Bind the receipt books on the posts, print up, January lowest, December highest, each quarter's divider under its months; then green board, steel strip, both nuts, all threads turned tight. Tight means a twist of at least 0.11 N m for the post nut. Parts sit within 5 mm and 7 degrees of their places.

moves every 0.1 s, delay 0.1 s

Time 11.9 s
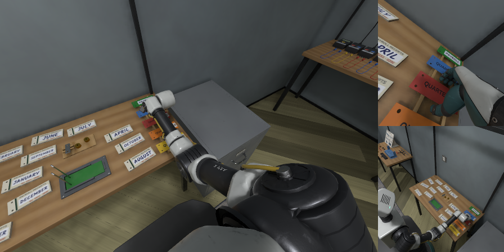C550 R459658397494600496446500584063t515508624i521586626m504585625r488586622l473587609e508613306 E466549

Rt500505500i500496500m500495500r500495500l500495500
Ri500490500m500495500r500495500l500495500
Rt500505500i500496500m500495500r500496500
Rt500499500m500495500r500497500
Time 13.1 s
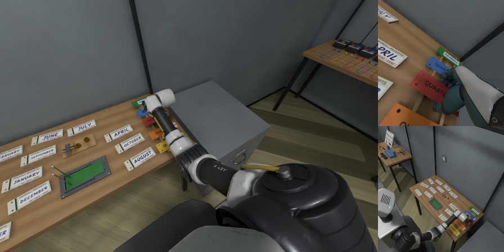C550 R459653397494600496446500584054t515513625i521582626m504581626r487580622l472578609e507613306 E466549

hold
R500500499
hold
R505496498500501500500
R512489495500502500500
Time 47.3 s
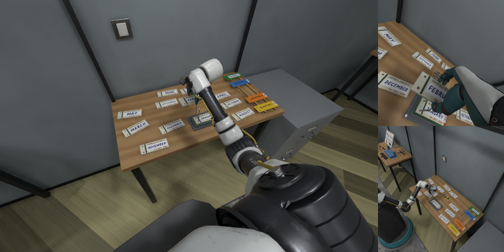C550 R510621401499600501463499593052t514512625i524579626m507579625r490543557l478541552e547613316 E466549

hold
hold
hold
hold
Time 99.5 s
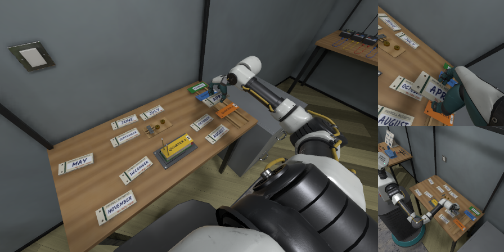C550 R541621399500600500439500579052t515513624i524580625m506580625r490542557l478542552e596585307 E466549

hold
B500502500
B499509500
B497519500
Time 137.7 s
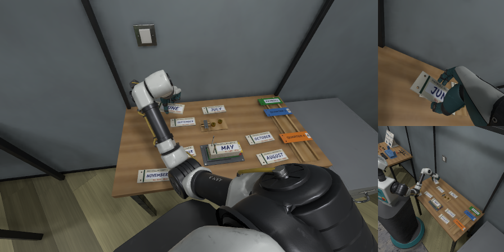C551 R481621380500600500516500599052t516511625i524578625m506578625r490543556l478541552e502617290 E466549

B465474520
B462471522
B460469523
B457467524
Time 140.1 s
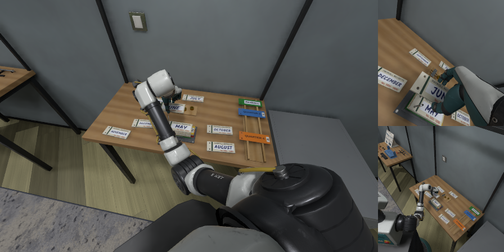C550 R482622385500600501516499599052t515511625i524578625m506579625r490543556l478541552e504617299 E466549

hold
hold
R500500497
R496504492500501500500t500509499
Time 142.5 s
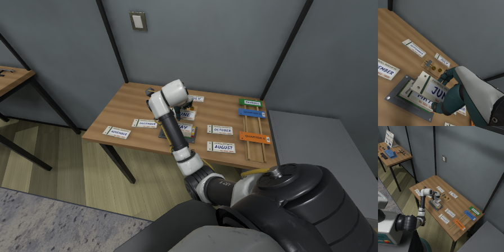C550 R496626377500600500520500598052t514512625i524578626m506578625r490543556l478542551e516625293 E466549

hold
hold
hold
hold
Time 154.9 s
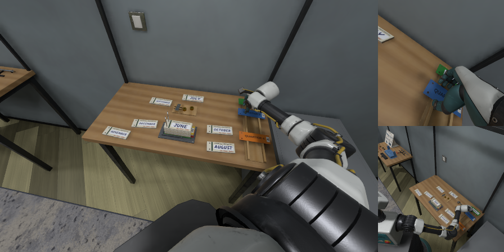C550 R583647408493600501519500598045t515518624i521578626m504578625r487578622l473580609e595590303 E466549

Rt500498500
hold
hold
hold
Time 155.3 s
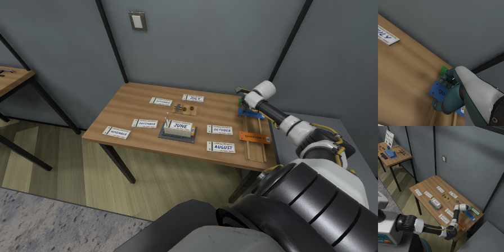C550 R582647408493600501518501598047t515516624i521578626m504578625r487578622l473580609e594590303 E466549

R508502500501501500500t500489500i500510500m500510500r500510500l500510500
R518505501502501500500m500511500r500511500l500508500
R532509503502502501500
R539512505503503501500l500502499
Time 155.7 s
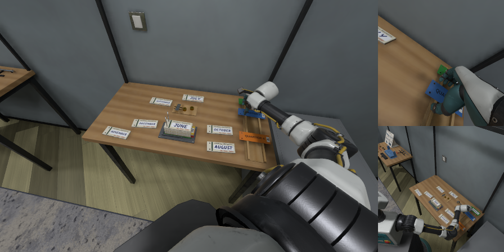C550 R588649409492600503520499598066t515507624i521587626m504588625r487588622l473586610e596588303 E466549

R535513504503503501500
R524512502503502500500
R511507501
R503503499
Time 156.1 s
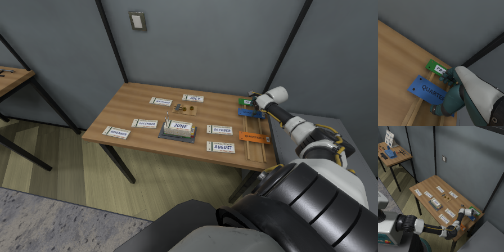C550 R599653411491599506523496597068t515506624i521588626m504589625r487589622l473586610e594590304 E466549

hold
hold
hold
R498503498497502499500
R497507497495502498500
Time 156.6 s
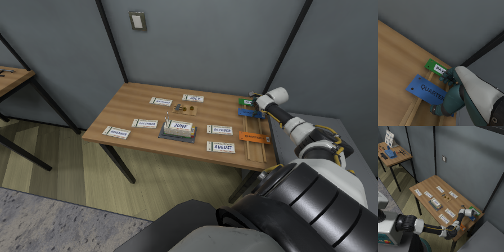C550 R600653411492599506523496597068t515506624i521588626m504589625r487589622l473586610e593591304 E466549

R496513497
R498515498t500506500i500496500m500494500r500495500l499499499
R499512498500501500500t500502500i500501500m500499500l499499499
R499505499t500504500i500499500m500499500r500495500l499499499
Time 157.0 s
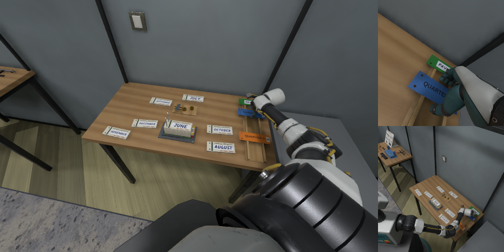C550 R599658410493600502524500597063t515508624i521586626m504586625r487587622l473584611e589595305 E466549

R499501499500500500500t500505500i500496500m500495500r500495500l499497498
R499500499i500490500m500495500r500495500
Rt500504500i500496500m500495500r500495500
Rt500499500i500496500m500495500
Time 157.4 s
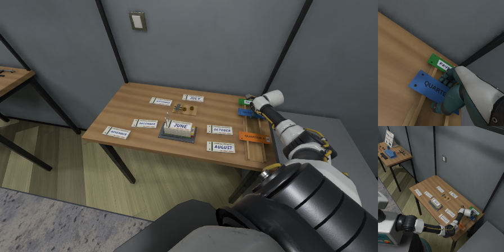C550 R599659410493600502525500597055t515512624i521581626m504582626r487581622l473579609e589595306 E466549

Rt500504500i500499500m500499500r500499499l500499500
hold
R499496498t500506500l500497500
R499492498m500499500
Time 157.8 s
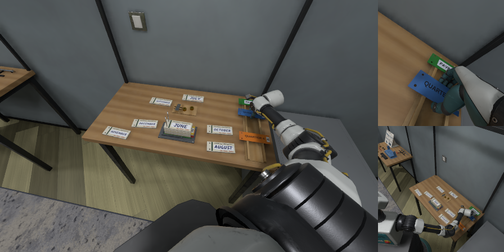C550 R599659410493600502525500597054t515512625i521581626m504581626r487580621l472579609e589595305 E466549

R499486499i500498499
R500484499r500500501
R499487499
hold
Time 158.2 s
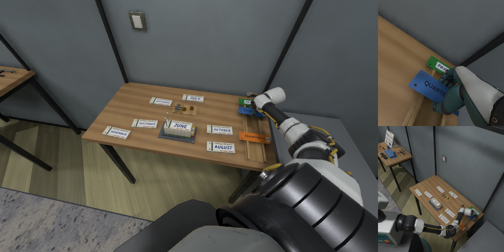C550 R599653410493600502525500597053t515513625i521581625m504581626r487580622l472577609e593591305 E466549

hold
hold
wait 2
R500500498
hold
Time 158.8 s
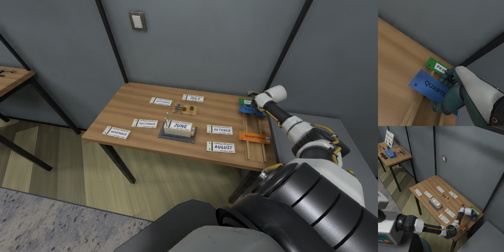C550 R599653410493600502525500597053t515513625i521581625m504581626r487580622l472577609e593591305 E466549

hold
hold
R495490497
R487481495
R471477489500499499500
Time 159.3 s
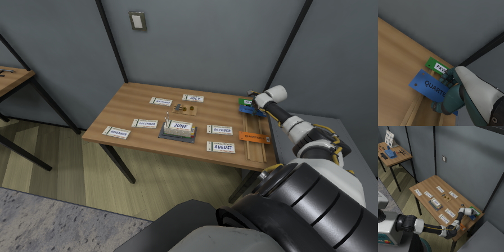C550 R598650409493600502525500597053t515513625i521581625m504581626r487580622l472577609e596587303 E466549

R456482484
R447485480499499499500
R445486481499499500500
R445485481499499500500
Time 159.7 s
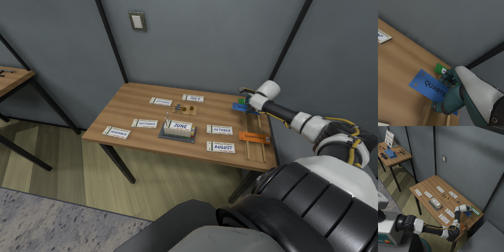C550 R581643404495600501524500597053t515513625i521581625m504581626r487580622l472577609e601579302 E466549

R446485481499499500500
R447486481499499500500
R447486482499498500500
R447486482
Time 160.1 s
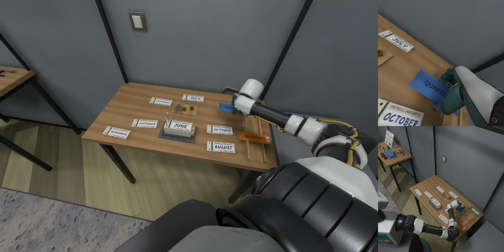C550 R560637396495600500522501597053t515513625i521581625m504581626r487580622l472577609e597589301 E466549

R446485481499498499500
R447486481
R446486482499499499500
R446487482499499499500
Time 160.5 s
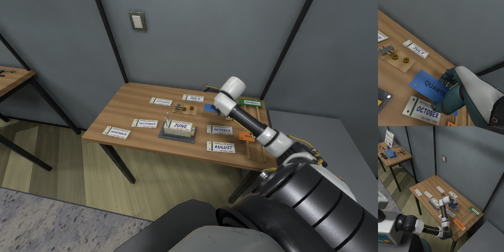C550 R538631389496600500520501598053t515513625i521581625m504581626r487580622l472577609e575611302 E466549

R446487481
R447486481499499499500
R446486481
R446489481499498499500
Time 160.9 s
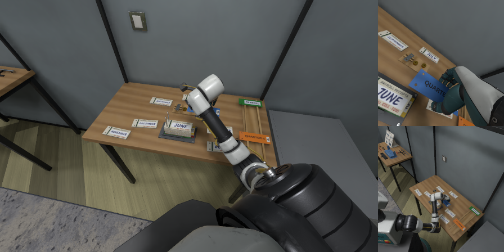C550 R517625383497600499519502598053t515513625i521581625m504581626r487580622l472577609e542623301 E466549

R448495481
R464507486
R481517492
R495516496
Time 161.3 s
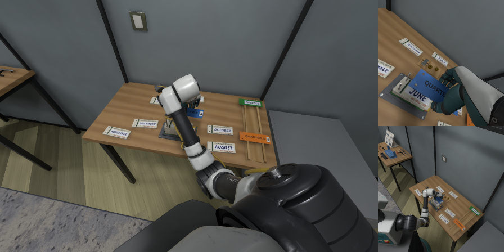C550 R500624377498600498518502598053t515513625i521581625m504581626r487580622l472577609e522625295 E466549

hold
hold
R499500499
hold
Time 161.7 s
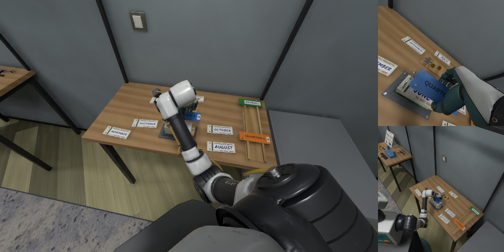C550 R499627377498600498518503598053t515513625i521581625m504581626r487580622l472577609e521626294 E466549

hold
R494501500
R489502501500499500500
R485502501
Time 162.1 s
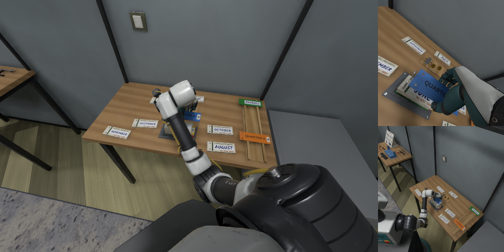C550 R498627377498600498518502598053t515513625i521581625m504581626r487580622l472577609e519625294 E466549

R486502500
R491503500501500500500
R496505499
R500507499
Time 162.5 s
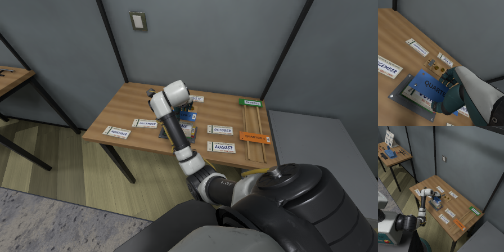C550 R494628378498600498517502599053t515513625i521581625m504581626r487580622l472577609e516625293 E466549

R501508499
hold
hold
hold
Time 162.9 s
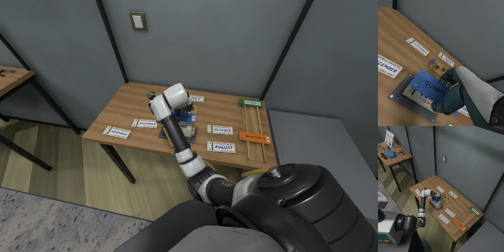C550 R494631378498600498517502599053t515513625i521581625m504581626r487580622l472577609e517625292 E466549

R499506498
R499510498
R500510497
R500504498
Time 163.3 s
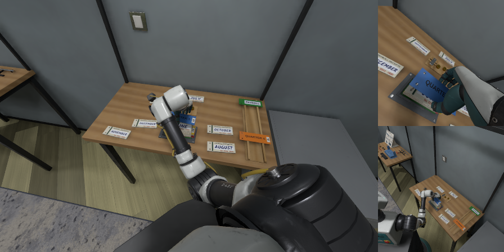C550 R494633377498600498517502599053t515513625i521581625m504581626r487580622l472577609e517626291 E466549

hold
hold
R500498499500500499500
R500497499500500497500
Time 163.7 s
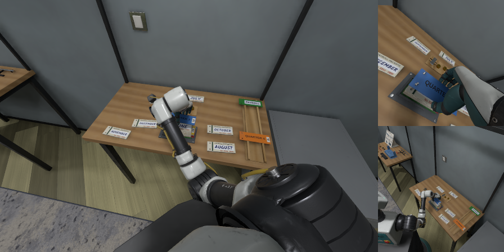C550 R494633377498600498517502599053t515513625i521581625m504581626r487580622l472577609e517626291 E466549

hold
R499501498
R500503498
R500503499
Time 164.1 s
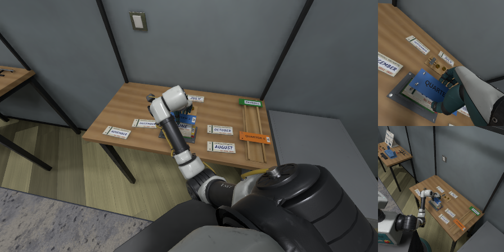C550 R494633377500600498517502599053t515513625i521581625m504581626r487580622l472577609e516626291 E466549

hold
hold
hold
R499508498
R499517498499500499500
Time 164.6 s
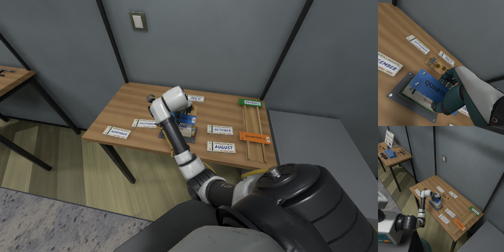C550 R494634378500600498517502599053t515513625i521581625m504581626r487580622l472577609e516626290 E466549

R499524498
R499525499
R500523499500500499500
R500519499t500503499r500499499
